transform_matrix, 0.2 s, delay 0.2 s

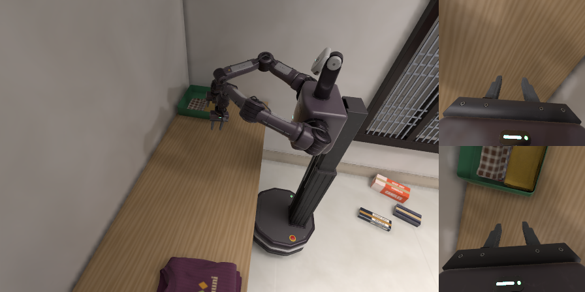R 652 -298 226, 24 -24 -94, -93 -33 -15, 45. L 569 -63 229, 17 0 -99, 93 33 16, 43. Base. Camera 351 996 1145, 13 -70 -70, -98 -20 2
right matrix: 0.275 -0.931 0.238 0.652 -0.913 -0.331 -0.238 -0.298 0.301 -0.152 -0.942 0.226; gripper: 0.045
left matrix: -0.327 0.930 0.166 0.569 0.944 0.331 0.004 -0.063 -0.051 0.158 -0.986 0.229; gripper: 0.043
base: 0.000 0.000 0.000

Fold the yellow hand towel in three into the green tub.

right matrix: 0.275 -0.932 0.238 0.653 -0.913 -0.330 -0.239 -0.299 0.301 -0.151 -0.942 0.225
left matrix: -0.327 0.930 0.165 0.570 0.944 0.331 0.004 -0.063 -0.051 0.157 -0.986 0.228
